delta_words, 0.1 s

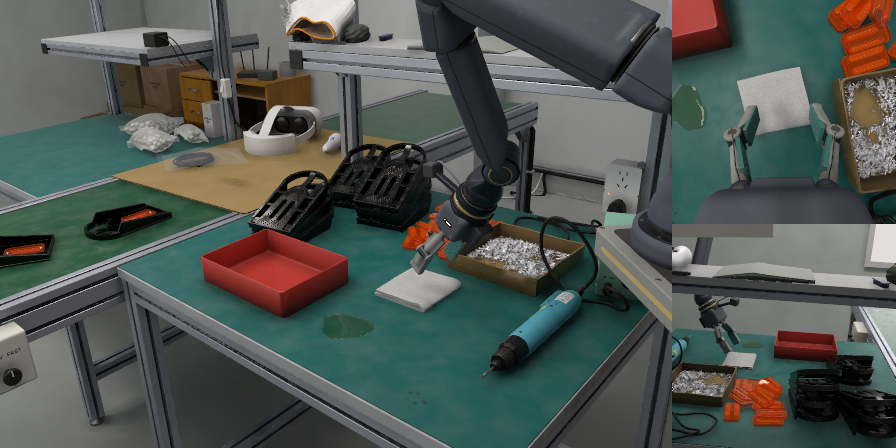R 142 459 945, -33 84 44, 80 0 60, 65. Camera 1275, -2 38 92, 100 5 0

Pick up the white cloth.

R left 8 down 5 near 9 ccw 2
